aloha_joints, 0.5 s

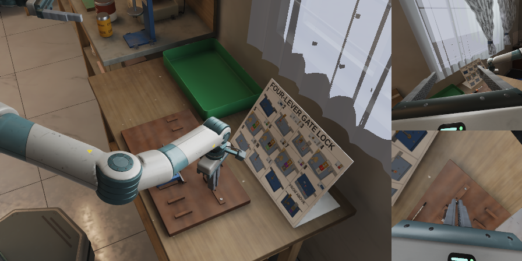R joints 65 72 -79 74 86 -75 -97, 552 -661 60, 0 0 -100, -99 -16 0, 8. L joints 91 33 -79 135 21 -47 -111, 557 -102 512, 56 -83 -7, -83 -55 -12, 128. Torso joints 775. Base. Camera -51 -1135 1125, 51 47 -72, 67 -74 0
[1.595, 0.579, -1.384, 2.349, 0.372, -0.828, -1.933, 1.00, 1.131, 1.258, -1.372, 1.295, 1.502, -1.315, -1.697, 0.06, 0.775, 0.000, 0.000, 0.000]

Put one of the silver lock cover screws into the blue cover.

[1.597, 0.578, -1.384, 2.347, 0.374, -0.827, -1.933, 1.00, 1.143, 1.323, -1.386, 1.704, 1.439, -1.352, -2.147, 0.00, 0.775, 0.000, 0.000, 0.000]
